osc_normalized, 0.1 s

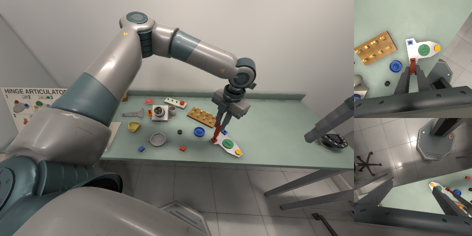R 440 -282 299, 0 0 -100, 0 100 0, 128. L 525 2 135, 0 0 -100, -48 -88 0, 19. Base. Head 25 47. Camera 127 33 564, 62 29 -73, 43 -90 0

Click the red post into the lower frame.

[0.000, 0.000, 0.000, 0.000, 0.000, 0.000, -1.00, 0.001, 0.000, -0.023, 0.000, 0.000, 0.000, 1.00, 0.000, 0.000, 0.000, 0.000, 0.000]
